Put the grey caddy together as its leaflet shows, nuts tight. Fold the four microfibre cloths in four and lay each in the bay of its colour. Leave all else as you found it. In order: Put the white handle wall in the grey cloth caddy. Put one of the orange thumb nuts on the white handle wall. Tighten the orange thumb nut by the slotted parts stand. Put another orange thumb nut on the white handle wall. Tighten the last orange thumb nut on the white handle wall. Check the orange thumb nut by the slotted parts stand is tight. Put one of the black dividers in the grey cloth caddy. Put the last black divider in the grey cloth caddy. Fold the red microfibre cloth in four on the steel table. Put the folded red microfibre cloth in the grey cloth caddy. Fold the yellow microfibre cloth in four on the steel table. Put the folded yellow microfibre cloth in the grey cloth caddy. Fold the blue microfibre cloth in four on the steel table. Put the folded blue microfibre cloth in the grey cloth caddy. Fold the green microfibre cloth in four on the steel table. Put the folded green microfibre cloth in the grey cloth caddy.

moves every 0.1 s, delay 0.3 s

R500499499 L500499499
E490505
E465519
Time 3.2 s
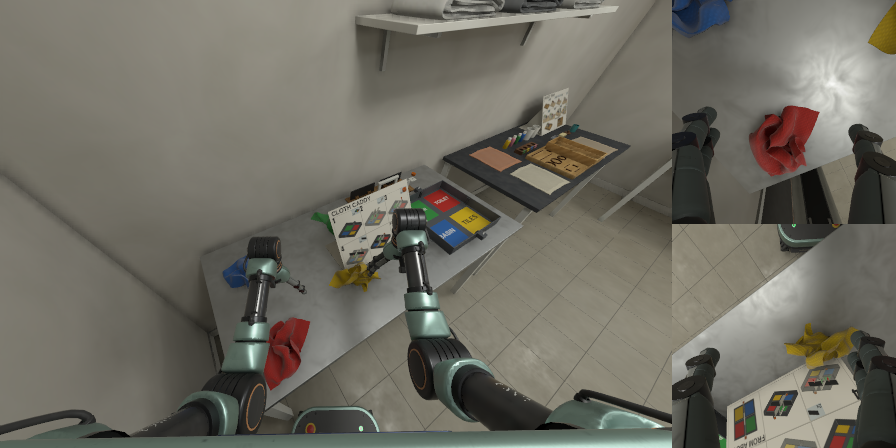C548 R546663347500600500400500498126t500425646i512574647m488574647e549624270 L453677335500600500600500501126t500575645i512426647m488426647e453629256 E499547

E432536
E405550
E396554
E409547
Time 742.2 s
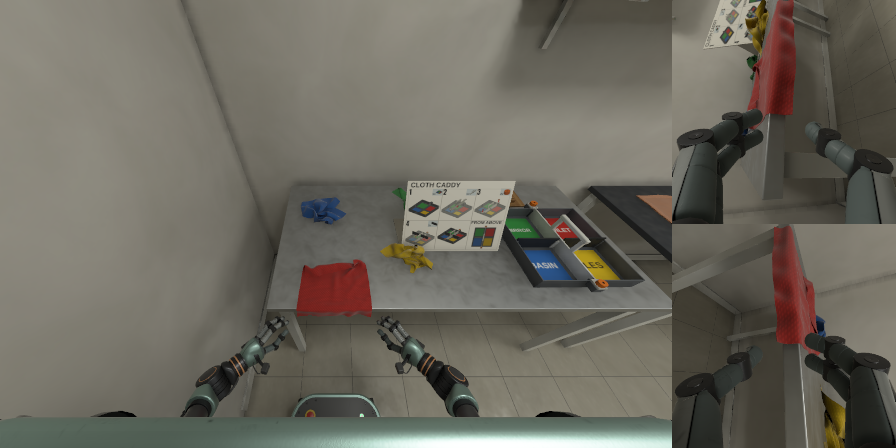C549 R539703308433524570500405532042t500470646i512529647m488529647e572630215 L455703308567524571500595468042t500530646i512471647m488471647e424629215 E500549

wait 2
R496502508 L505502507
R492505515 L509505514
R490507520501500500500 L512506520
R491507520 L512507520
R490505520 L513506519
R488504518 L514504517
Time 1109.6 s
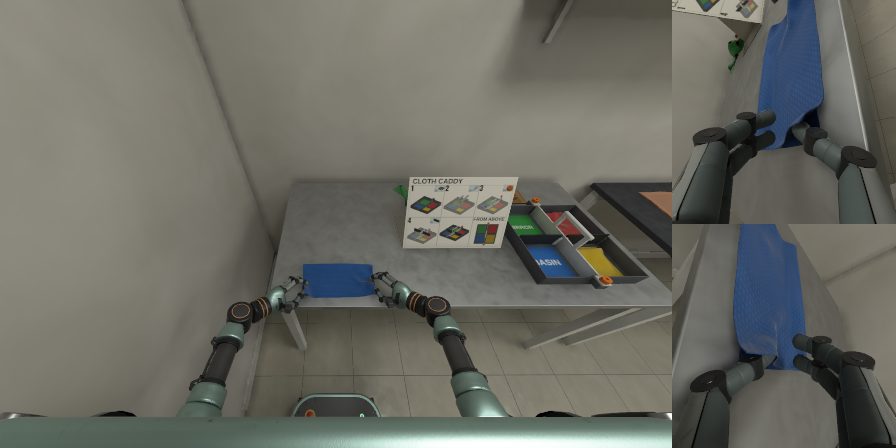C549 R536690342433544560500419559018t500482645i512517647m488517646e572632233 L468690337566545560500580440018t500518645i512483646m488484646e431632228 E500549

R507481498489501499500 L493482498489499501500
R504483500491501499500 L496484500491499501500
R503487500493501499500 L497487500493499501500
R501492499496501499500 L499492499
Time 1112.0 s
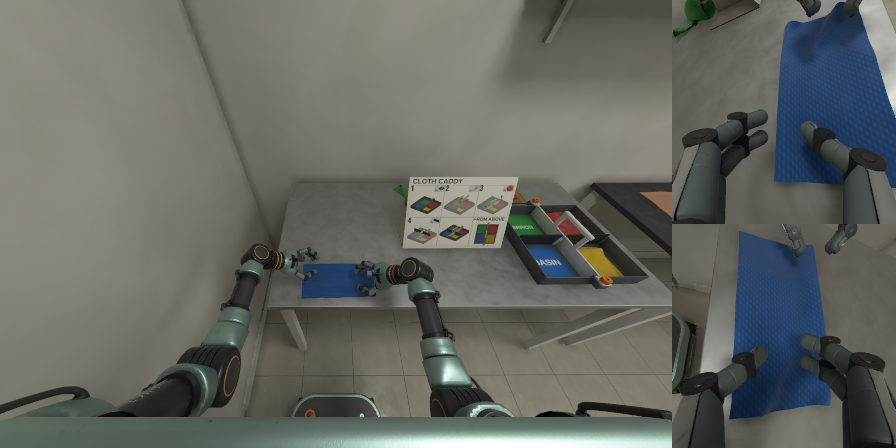C549 R520685344440575529499463593032t500475645i512524647m488524646e557632247 L479685360569566529501539408032t500525646i512476646m488476646e439627263 E500549

R500514498 L502515501
L500509498
R500502499
hold
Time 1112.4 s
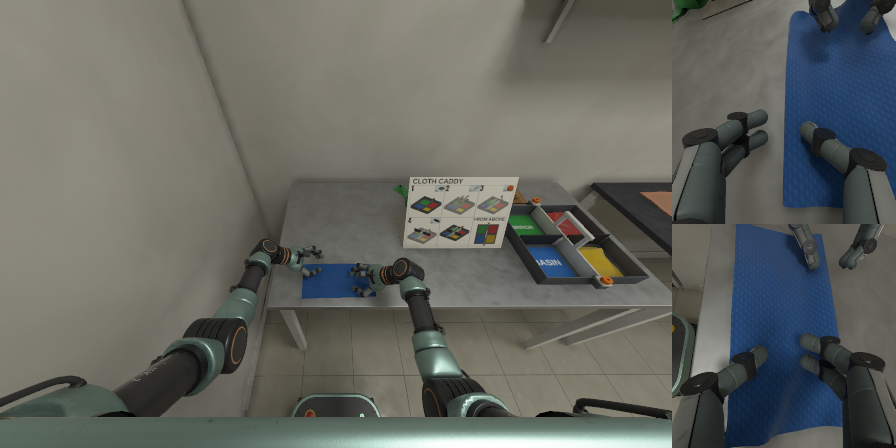C549 R517692345441576527499466594032t500475645i512524647m488524646e554631251 L482692364569568525501534406032t500525646i512476646m488476646e441620276 E500549

Rt500499501
hold
R501500501 L499500498
R502500504t500498501 L498500496500501500500
R503501507 L497500492
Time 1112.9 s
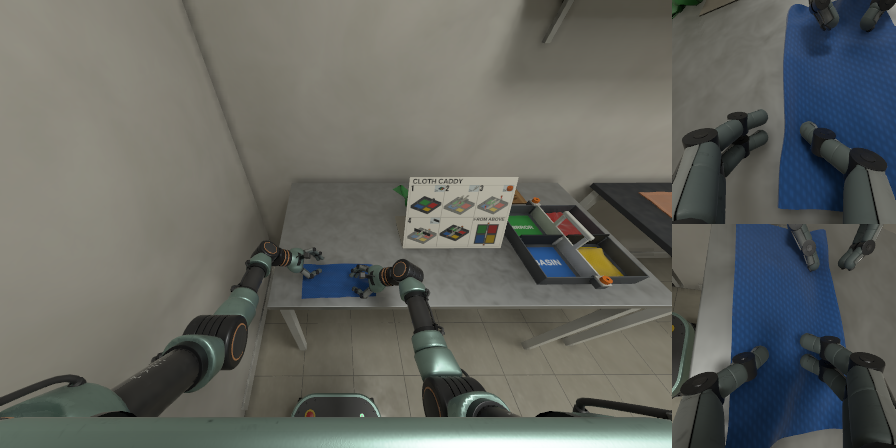C549 R517693345441576527499466594031t500476645i512524647m488524646e554631252 L482693364569568526501535406032t500525645i512476646m488476646e441620277 E500549

R504501508 L496500490
R504501508t500498501 L496500489
R504500509501500499500t500497501 L496500489
R503501510 L497499488t500502500
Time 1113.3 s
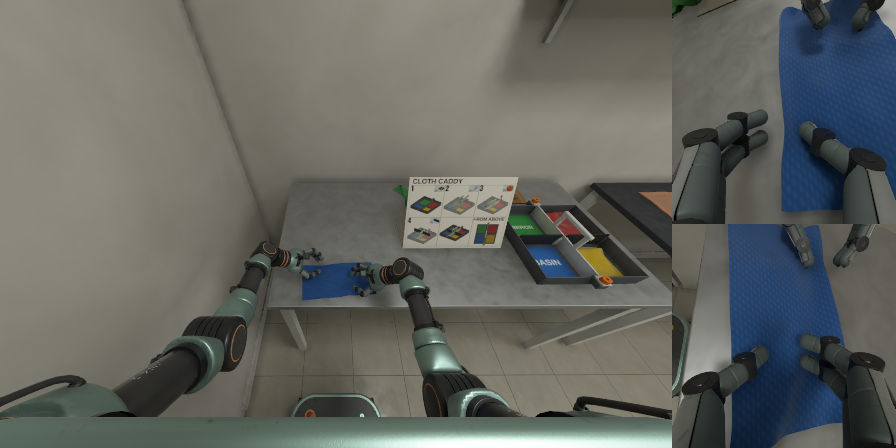C549 R518693347441576527499466594031t500476645i512524647m488524646e555630254 L481693362569568525500534406031t500524645i512476646m488476646e441622274 E500549

R503501511 L498499488
R502501511 L499500488t500503501
R501501510 L499500489
R501501510t500497500 L500500488
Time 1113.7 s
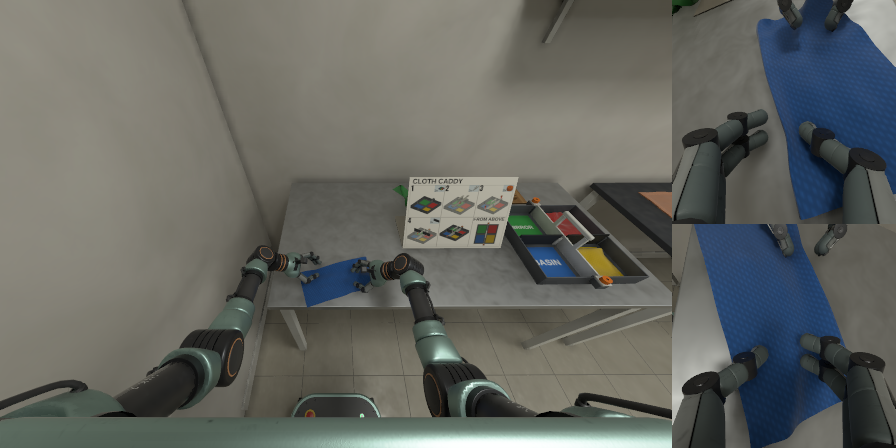C549 R519693351441576527499466594031t500475646i512524647m488524646e556629259 L480693358569568525500534406031t500524645i512476646m488476646e440625268 E500549

R500501510 L500500488t500503501
R499501510 L501500488
R498501510 L502500488
R498501510 L503500489
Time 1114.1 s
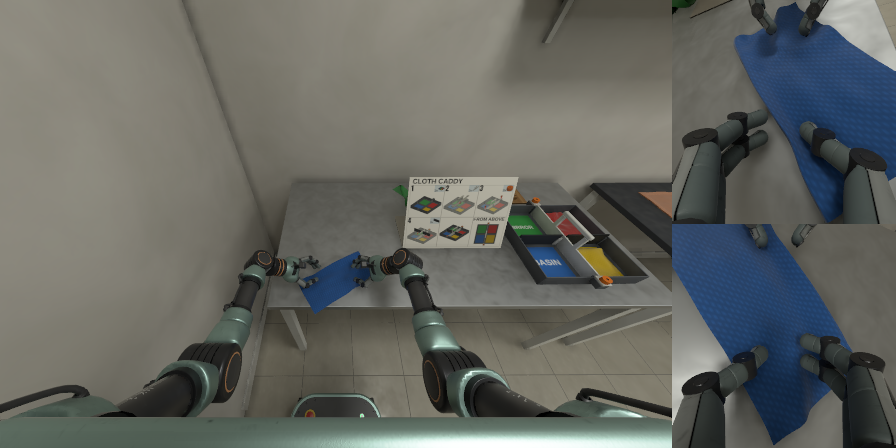C549 R519693356441576527499466594032t500475646i512524647m488524646e556627264 L479693354569568525500534406031t500524645i512476646m488476646e440627263 E500549

R497501511 L504500489
R496501510 L504500489t500503501
R496501510t500499501 L505500489
R496501509 L505500490
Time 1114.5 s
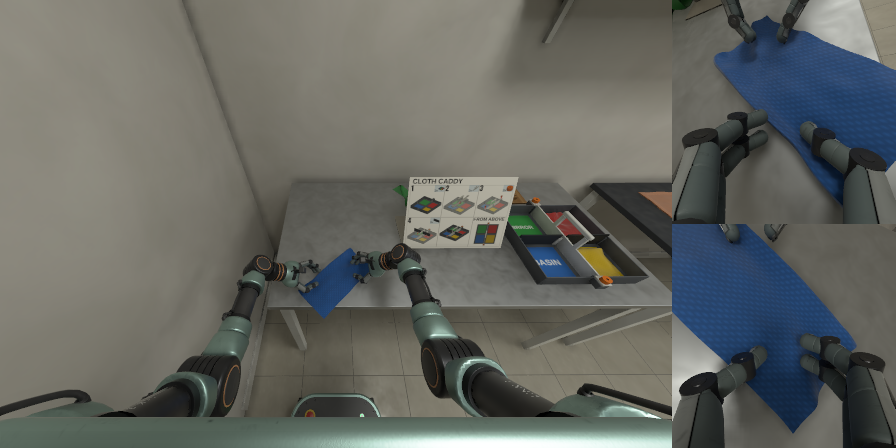C549 R519693360441576527499466594032t500474645i512524647m488524646e555624269 L480693349569568525500534406031t500525645i512476646m488476646e440629258 E500549

R495501509 L506500490
R494500509 L507500490
R493500509 L507500491
R493500508 L508500491
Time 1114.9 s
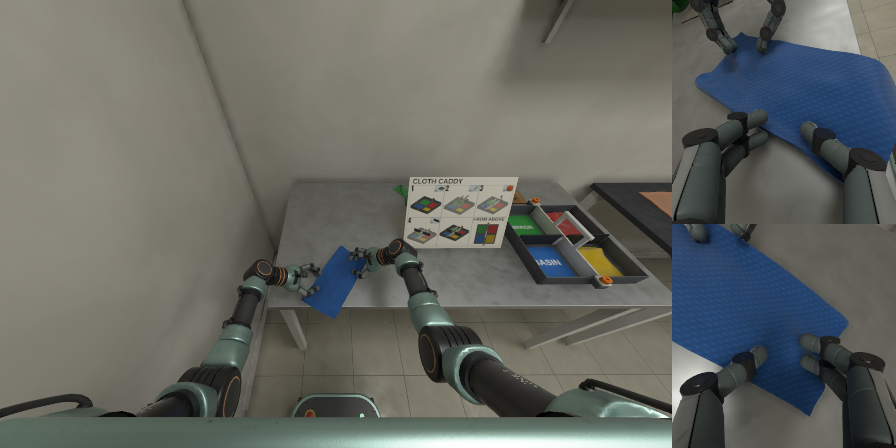C549 R517693365441576527499466594032t500475645i512524647m488524646e554621274 L482693345569568525500534406032t500525646i512476646m488476646e441630254 E500549

R492501508t500498501 L509500492t500503500
R491501507 L509500492
R491500507 L509500493
R492501505 L508500494
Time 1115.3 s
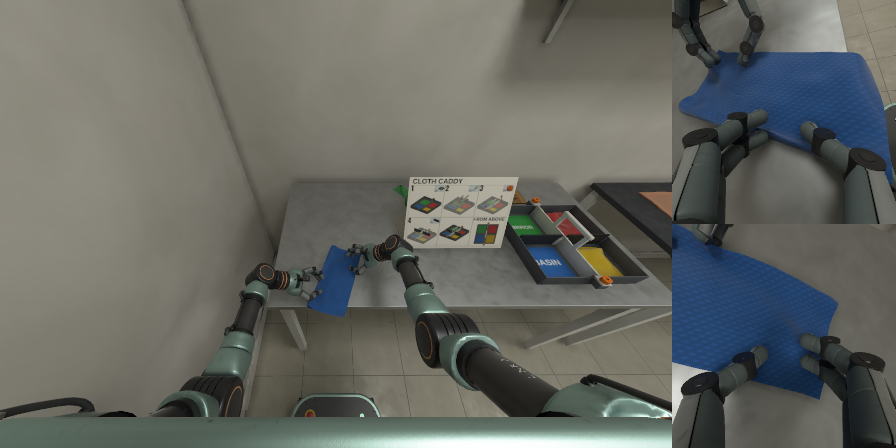C549 R514693368441576527499466594032t500475645i512524647m488524646e553618279 L485693342569568525500534406032t500525646i512476646m488476646e444631250 E500549

R494501504 L507500496
R496501502 L504500497
L502500498
Lt500502500
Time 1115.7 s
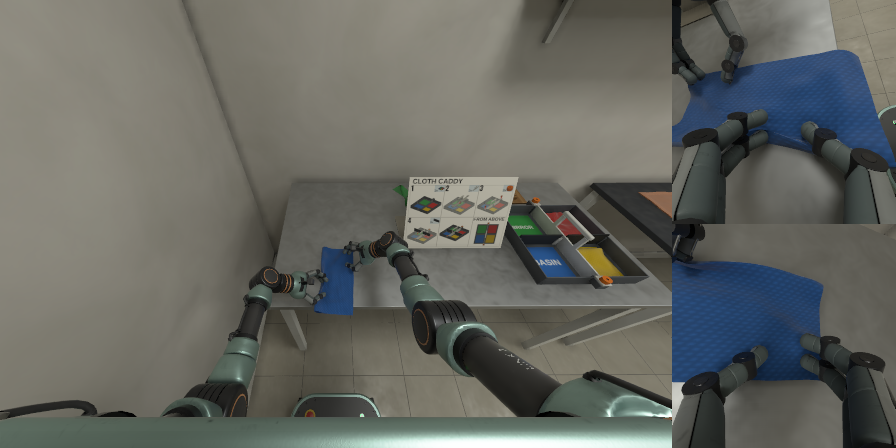C549 R511693372441576527499466594031t500475646i512524647m488524646e552614284 L488693340569568525500534406032t500526645i512476646m488476646e446631248 E500549

Lt500501501
Rt500497500 Lt500503501i500498500m500498500
R501496498t500491500i500505500m500505500 L500496500t500507501i500495500m500494500
R502489498t500490500 L499489500t500509500
R503483498t500491500 L498483500t500508500
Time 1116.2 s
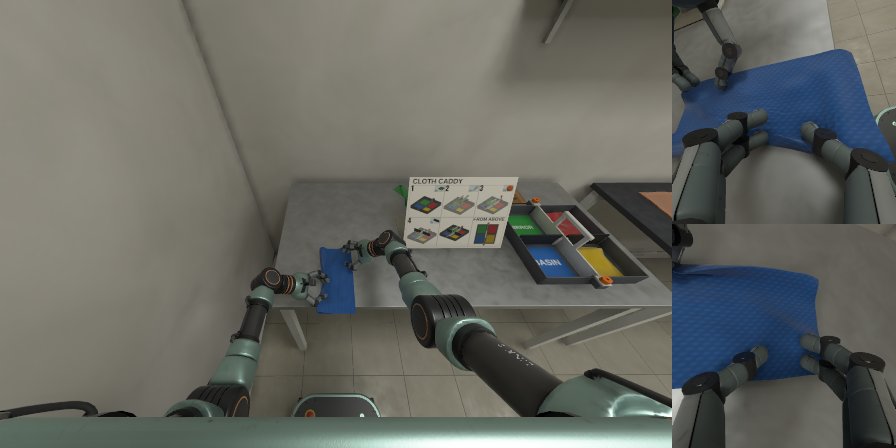C549 R510693372441576527499466594032t500475646i512524647m488524646e551614285 L489693339569568525500534406032t500525645i512476646m488476646e446631248 E500549

R504480499t500499500 L497481499t500501500
R506484489503500501500t500503500 L494485495503500499500t500497500
R511490475506499503500t500504500 L488491489508500499500
R514495461509498504500 L484495484512500498500
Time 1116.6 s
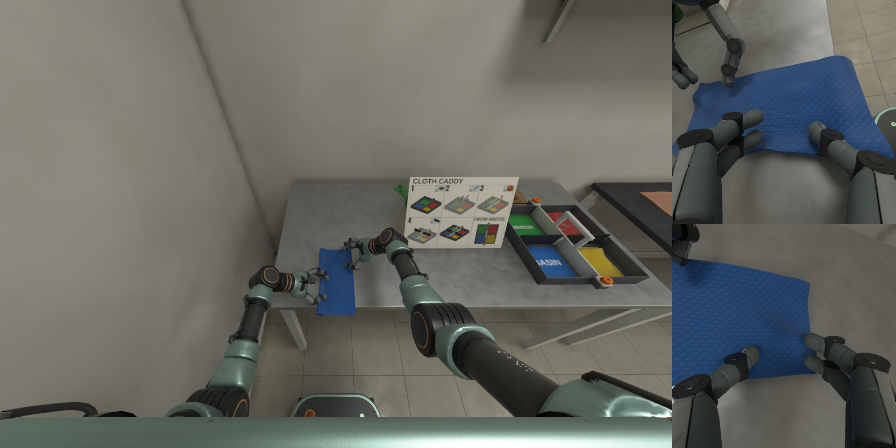C549 R511687372441576527499466594046t500466646i512529647m488529646e552617280 L488688339569568525500534406046t500534646i512471646m488471646e446632246 E500549

R516494455511498505500 L482495481515501498500
R518495451512498505500 L480496480516501498500
R519495451513498505500 L479496480517501499500
R517496453513498505500 L481497481516500499500
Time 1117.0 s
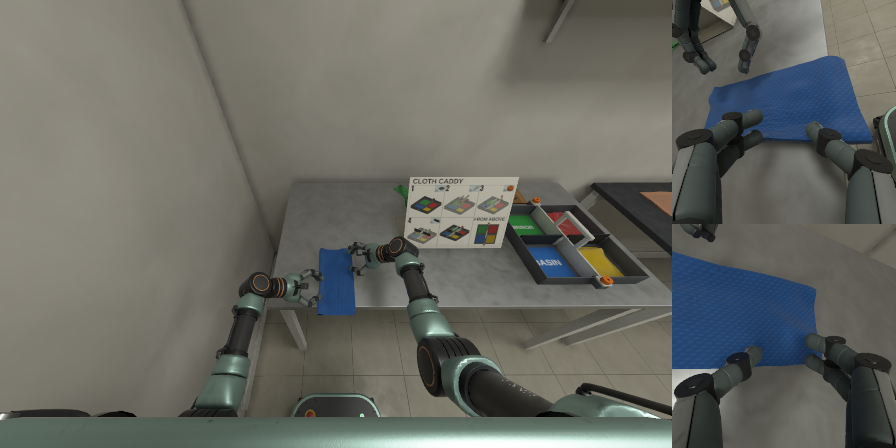C549 R516684359438570534499456590042t500469646i512529647m488529646e555628260 L482685334571562534501548412043t500530646i512471646m488471646e441633236 E500549

R513502452515497504500 L487501480516500499500
R509506454518497504500 L493505479515500499500
R506509455519497504500 L497507478515501499500
R506510456519497503500 L497507478515501499500
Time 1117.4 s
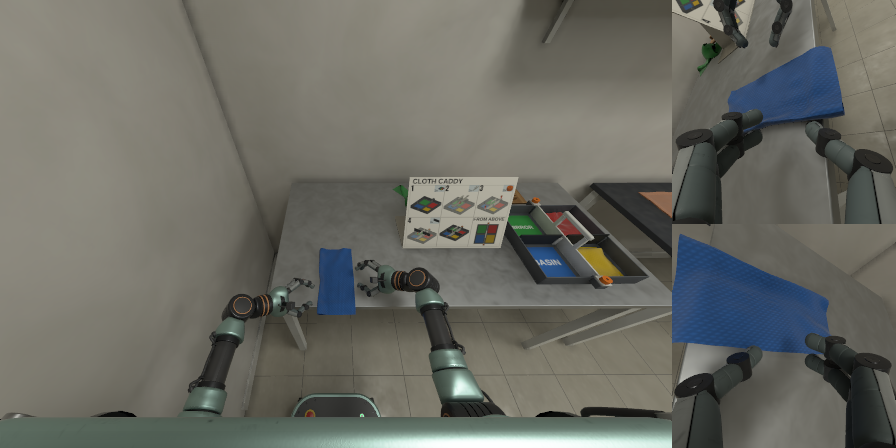C549 R523683341433559544500440580042t500469646i512529647m488529646e562633236 L475684327572552547501566425042t500530646i512471646m488471646e433632223 E500549

R505509457519497503500 L497507479515501499500
R505510459519497503500 L497509480514500500500
R503514469516498502500 L499512483513500500500
R500519479513499501500 L501517485513500500500
